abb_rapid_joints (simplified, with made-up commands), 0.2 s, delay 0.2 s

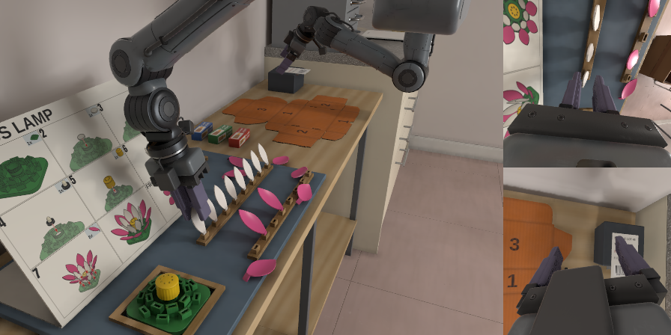R joints -5 3 -1 123 29 -80 -50, 494 -309 133, 60 -11 -79, 27 -90 33, 94. L joints -30 97 -6 92 -67 15 -171, 253 582 75, -23 -16 -96, -97 -8 24, 23. Torso joints 436. Base. Camera -158 1121 512, 43 -78 -46, -88 -48 0
T_ROB_R: MoveAbsJ [-4.9,3.1,-1.2,123.0,28.8,-79.7,-50.1], v10, fine, tool0;
T_ROB_R: g_MoveTo 94.0;
T_ROB_L: MoveAbsJ [-30.2,96.9,-5.6,92.0,-66.6,15.2,-171.3], v10, fine, tool0;
T_ROB_L: g_MoveTo 23.5;
Set_torso [435.6];
Set_base [0.0,0.0,0.0];

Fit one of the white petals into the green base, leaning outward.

T_ROB_L: MoveAbsJ [-30.1,96.9,-5.7,92.0,-66.6,15.2,-171.3], v10, fine, tool0;
T_ROB_L: g_MoveTo 0.5;
Set_base [-0.1,0.0,0.0];
